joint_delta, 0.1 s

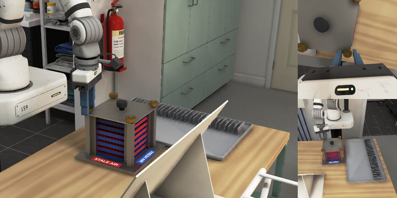R joints 11 17 128 1 35 -27, 451 -77 157, 0 1 -100, 27 -96 -1, 35. Torso joints 599. Base. Camera 1181 -1059 643, -45 82 -35, 87 49 3

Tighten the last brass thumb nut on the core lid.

R498500502495496211500 B500500500
